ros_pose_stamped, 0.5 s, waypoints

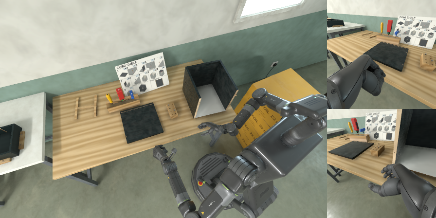R 339 62 811, 13 63 -77, 99 -16 4, 49, tips 43 30 123, 22 99 124, 4 89 127, -13 85 123, -28 83 109. L 415 388 859, 41 -51 -75, -85 -51 -12, 0, tips 21 -44 80, 18 -48 125, 6 -43 74, -10 -40 66, -22 -39 60. Base. Camera 73 587 2033, 43 -28 -86, -57 -82 -2
right_pose: {position: {x: 0.3387, y: 0.0618, z: 0.8114}, orientation: {x: -0.711, y: -0.615, z: -0.270, w: 0.208}}
right_gripper: {position: 0.0490}
right_thumb: {thumb_x: 0.0434, thumb_y: 0.0303, thumb_z: 0.1228}
right_index: {index_x: 0.0223, index_y: 0.0992, index_z: 0.1236}
right_middle: {middle_x: 0.0038, middle_y: 0.0894, middle_z: 0.1272}
right_ring: {ring_x: -0.0127, ring_y: 0.0854, ring_z: 0.1228}
right_little: {little_x: -0.0278, little_y: 0.0825, little_z: 0.1089}
left_pose: {position: {x: 0.4146, y: 0.3885, z: 0.8592}, orientation: {x: 0.805, y: -0.479, z: 0.328, w: 0.123}}
left_gripper: {position: 0.0000}
left_thumb: {thumb_x: 0.0212, thumb_y: -0.0443, thumb_z: 0.0801}
left_index: {index_x: 0.0176, index_y: -0.0478, index_z: 0.1246}
left_middle: {middle_x: 0.0059, middle_y: -0.0433, middle_z: 0.0744}
left_ring: {ring_x: -0.0099, ring_y: -0.0404, ring_z: 0.0658}
left_little: {little_x: -0.0218, little_y: -0.0389, little_z: 0.0597}
base: {forward: 0.0000, left: 0.0000, turn_left: 0.000}

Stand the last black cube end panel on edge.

right_gripper: {position: 0.0285}
right_thumb: {thumb_x: 0.0595, thumb_y: 0.1016, thumb_z: 0.0750}
right_index: {index_x: 0.0253, index_y: 0.1389, index_z: 0.1018}
right_middle: {middle_x: 0.0046, middle_y: 0.1493, middle_z: 0.1057}
right_ring: {ring_x: -0.0172, ring_y: 0.1398, ring_z: 0.1027}
right_little: {little_x: -0.0393, little_y: 0.1192, little_z: 0.0891}
left_pose: {position: {x: 0.4146, y: 0.3884, z: 0.8592}, orientation: {x: 0.805, y: -0.479, z: 0.328, w: 0.124}}
left_thumb: {thumb_x: 0.0213, thumb_y: -0.0441, thumb_z: 0.0801}
left_index: {index_x: 0.0173, index_y: -0.0483, index_z: 0.1243}
left_middle: {middle_x: 0.0059, middle_y: -0.0433, middle_z: 0.0743}
left_ring: {ring_x: -0.0099, ring_y: -0.0405, ring_z: 0.0658}
left_little: {little_x: -0.0219, little_y: -0.0385, little_z: 0.0600}
